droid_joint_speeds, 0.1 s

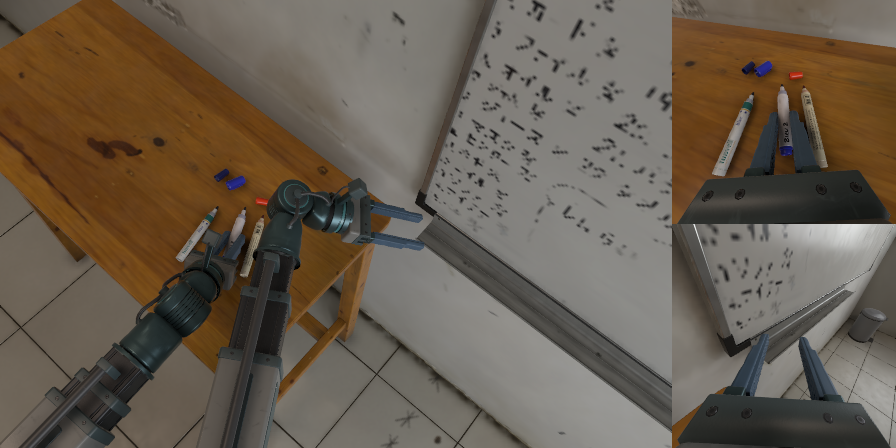R joints 14 77 47 -69 -82 -93, 538 -519 72, -9 -93 -35, -100 9 0, 44. L joints -42 21 29 -28 -42 -144, 568 -191 14, 77 -25 -59, -31 -95 0, 17. Torso joints 446. Camera 63 -290 1032, 46 -8 -89, -8 -100 5

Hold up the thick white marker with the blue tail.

[0.00, 0.000, 0.000, 0.00, 0.00, 0.00, 0.45, 0.00, 0.000, 0.000, 0.00, 0.00, 0.00, 0.83, 0.000]
